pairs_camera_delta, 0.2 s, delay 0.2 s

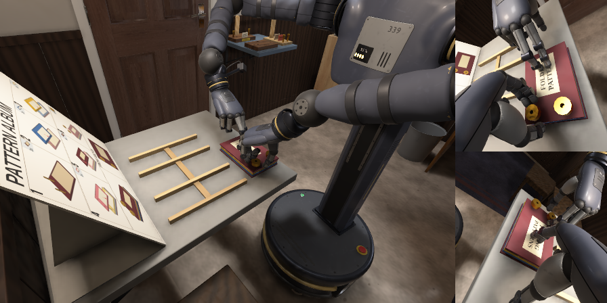R 15 -57 748, -3 82 57, 54 49 -68, 96, tips 15 -12 123, 24 106 124, 6 107 125, -10 41 66, -21 39 60. L 79 24 641, -3 79 61, 83 36 -42, 33, tips 15 -23 124, 23 -70 125, 6 -71 125, -10 -40 66, -22 -39 60. Base. Camera 451, 4 -79 -61

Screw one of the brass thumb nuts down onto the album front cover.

R: position x=-1 y=+9 z=+10 rotation rx=+3.0 ry=-0.4 rz=+0.6 thumb thumb_x=+0 thumb_y=+1 thumb_z=+1 index index_x=+0 index_y=-1 index_z=+0 middle middle_x=+0 middle_y=-6 middle_z=+3 ring ring_x=+0 ring_y=+0 ring_z=+0 little little_x=+0 little_y=+0 little_z=-1 | L: position x=-3 y=+1 z=-1 rotation rx=+1.3 ry=-25.4 rz=-19.8 thumb thumb_x=+0 thumb_y=-1 thumb_z=+0 index index_x=+0 index_y=+0 index_z=+0 middle middle_x=+0 middle_y=+0 middle_z=+0 ring ring_x=+0 ring_y=+0 ring_z=-1 little little_x=+1 little_y=+0 little_z=+0 | base forward=+0 left=+0 turn_left=+0.0
